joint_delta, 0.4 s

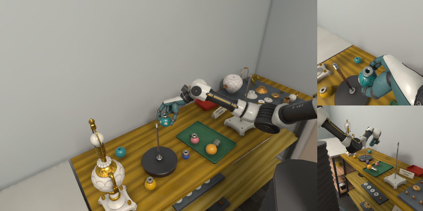R joints 22 34 85 55 -63 22, 575 -364 208, 15 57 -81, 97 -26 0, 49, tips 15 13 124, 24 78 125, 6 77 126, -10 43 56, -22 42 51. Torso joints 443. Base. Camera 302 373 855, 31 -75 -58, -94 -34 -6

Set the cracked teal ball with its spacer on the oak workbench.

R477473366488637448485t502526495i499486498m500486496r500499500l500500500 B500500500
